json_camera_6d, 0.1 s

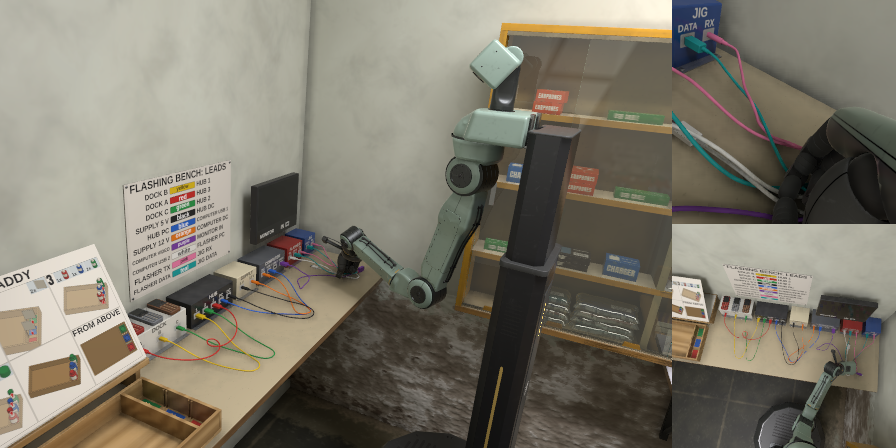R 17 209 1985, -30 87 39, 36 -27 89, 0, tips 23 48 128, 25 66 130, 8 52 90, -14 48 79. Base. Camera 817, 7 -95 -31
{"arm": {"position": [0.017, 0.209, 1.985], "rotation": [-0.885, -0.404, 0.233, 0.359, -0.272, 0.893], "gripper": 0.000, "thumb": [0.023, 0.048, 0.128], "index": [0.025, 0.066, 0.130], "middle": [0.008, 0.052, 0.090], "ring": [-0.014, 0.048, 0.079]}, "base": [0.000, 0.000, 0.000]}

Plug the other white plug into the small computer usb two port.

{"arm": {"position": [0.018, 0.210, 1.984], "rotation": [-0.886, -0.400, 0.236, 0.359, -0.268, 0.894], "gripper": 0.000, "thumb": [0.022, 0.049, 0.128], "index": [0.025, 0.064, 0.130], "middle": [0.008, 0.052, 0.089], "ring": [-0.014, 0.048, 0.079]}, "base": [0.000, 0.000, 0.000]}
